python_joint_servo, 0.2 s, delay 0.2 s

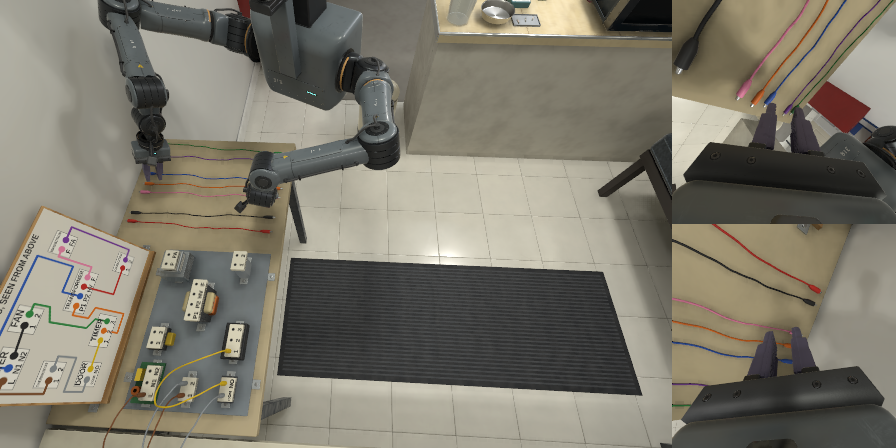R joints 127 36 -122 104 -73 1 -83, 573 -255 119, 39 -17 -90, 75 -50 43, 23. L joints 109 31 -109 95 -62 56 -48, 419 63 93, -51 -45 -73, -34 -68 65, 24. Torso joints 290. Base. Camera 837 544 986, -39 -21 -90, -46 89 -1
right.servo_j([2.211, 0.621, -2.131, 1.814, -1.275, 0.010, -1.452])
right.gripper.move(0.023)
left.servo_j([1.895, 0.546, -1.903, 1.666, -1.082, 0.972, -0.841])
left.gripper.move(0.024)
torso.move(0.290)
base.move(0.000, 0.000, 0.000)

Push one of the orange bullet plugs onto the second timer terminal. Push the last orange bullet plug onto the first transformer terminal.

right.servo_j([2.215, 0.640, -2.185, 1.816, -1.275, 0.021, -1.740])
left.servo_j([1.991, 0.309, -2.025, 1.592, -1.174, 1.032, -1.004])
